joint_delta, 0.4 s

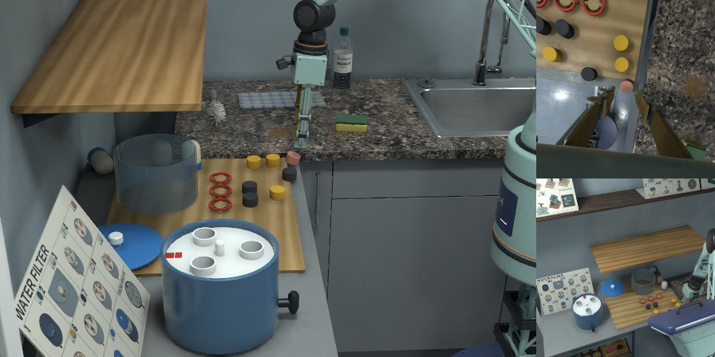R joints 25 36 122 13 18 -38, 640 -262 77, 10 3 -99, 1 -100 -3, 54. Torso joints 216. Camera 837 1749 946, -5 -89 -45, -100 5 0

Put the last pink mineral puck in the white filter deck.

R496505500480490522500
